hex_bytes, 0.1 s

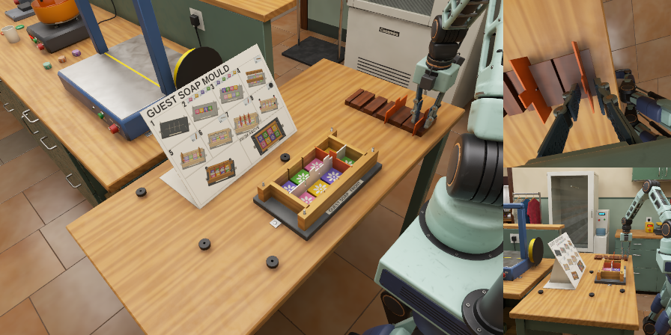R 447 727 892, -1 100 0, 70 0 -72, 28. Base. Camera 774, -7 70 71, 100 10 0

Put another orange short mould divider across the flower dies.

80D8038147FA7F7802FFE800800800
